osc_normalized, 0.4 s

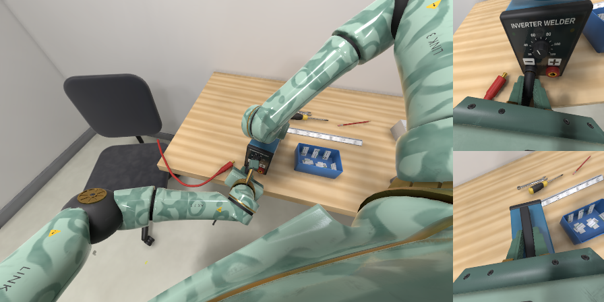R 422 -353 1007, 43 -60 -67, -81 -59 0, 20. L 363 -234 883, 63 -51 -58, -76 -56 -33, 20. Camera 121 -34 1406, 55 -27 -79, -44 -90 0

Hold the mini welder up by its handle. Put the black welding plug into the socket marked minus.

[0.000, 0.000, 0.000, 0.000, 0.000, 0.000, 1.00, 0.004, 0.003, -0.003, 0.262, -0.353, 0.000, 0.98]
